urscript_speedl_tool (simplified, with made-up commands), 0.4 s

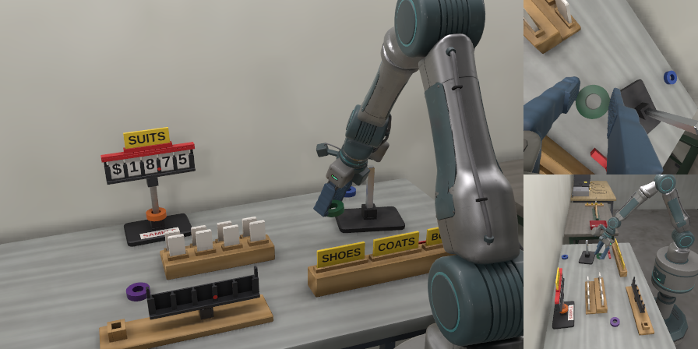R 155 623 1261, -21 88 43, 66 -20 72, 49. Base. Camera 747, -1 40 92, 100 4 0

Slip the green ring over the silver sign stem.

speedl(in_tool([0.034, 0.204, -0.073, -0.01, -0.01, 0.37]), a=5)
rq_move(144)
set_base([0.000, 0.000, 0.000])
